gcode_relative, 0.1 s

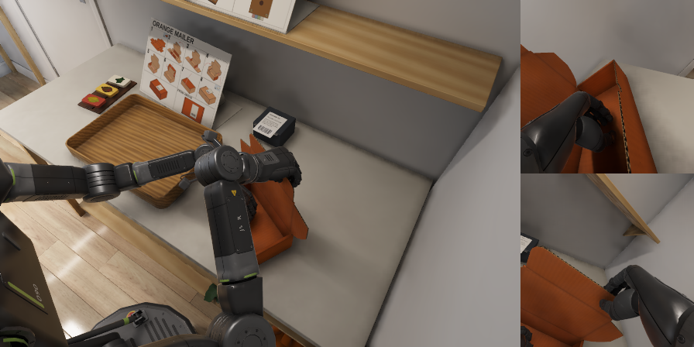R 604 -67 270, 32 -3 -95, 94 -10 33, 0, tips 16 39 124, 23 51 125, 4 52 124, -13 52 122, -27 55 109. L 527 24 21, 3 -21 -98, -11 97 -21, 16, tips 14 -30 124, 21 -62 125, 4 -62 125, -13 -62 121, -27 -64 109. Base. Camera 267 -421 894, 38 49 -78, 80 -60 1

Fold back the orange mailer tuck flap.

T1 G91 G1 X-4.8 Y0.6 Z-1.7 A-0.5 B-4.1 C0.2 S0.0
T2 G91 G1 X0.0 Y0.0 Z0.0 A0.0 B0.0 C0.0 S35.7
